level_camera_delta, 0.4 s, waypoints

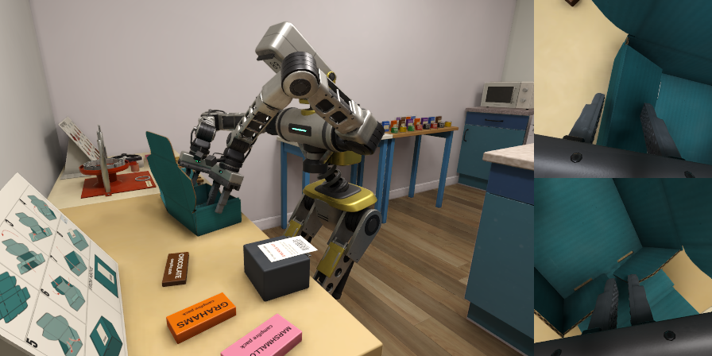R -291 354 1050, -35 92 -15, -84 -39 -37, 14. L -165 357 881, -38 91 -18, -61 -10 78, 45. Base. Camera 432, 0 29 96, 100 2 0

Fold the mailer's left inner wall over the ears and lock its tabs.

R499513500500500499501 L502508495489499496499 B500500500
